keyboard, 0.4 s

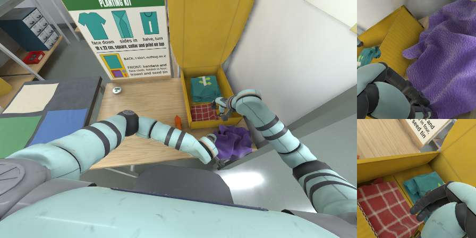R 184 508 342, -1 100 0, -38 0 92, 36, tips 13 15 104, 17 64 106, 3 64 105. L 146 595 199, 1 100 0, -50 0 -87, 0, tips 13 -31 105, 18 -43 106, 4 -42 105. Base. Head 7 55. Camera 1412, -1 86 51, 100 1 0

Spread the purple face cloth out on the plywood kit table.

R> d25 f5 s34 e4 L> a40 s4
